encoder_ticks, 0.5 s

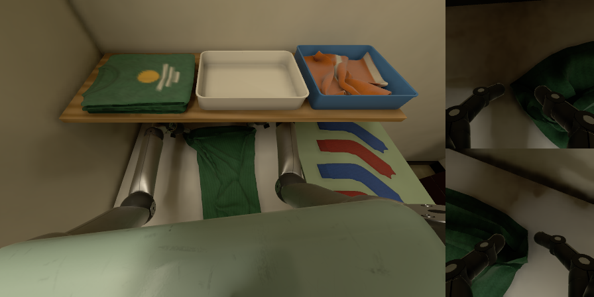R joints 24 0 16 72 -33 -70 87, 692 -252 810, 43 18 -89, 35 -94 -1, 34, tips 0 -27 145, 23 103 129, 0 25 147, -23 101 130. L joints 23 1 -3 73 -23 -66 101, 691 163 797, 44 -14 -89, -28 -96 1, 35, tips 0 27 145, 23 -103 129, 0 -25 147, -23 -102 129. Torso joints 800. Base. Head -6 59. Camera 123 -8 1511, 51 -6 -86, -11 -99 0
2326,2052,2227,2866,1676,1250,3039,34,0,-27,145,23,103,129,0,25,147,-23,101,130,2306,2064,2009,2874,1785,1293,3197,35,0,27,145,23,-103,129,0,-25,147,-23,-102,129,800,0,0,2048,1976,2717

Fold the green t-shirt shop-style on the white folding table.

2355,2059,2251,2789,1648,1281,3001,35,0,-27,145,23,103,129,0,25,147,-23,102,129,2308,2062,2016,2840,1787,1328,3188,34,0,27,145,23,-103,129,0,-26,147,-23,-102,130,800,0,0,2048,1976,2717
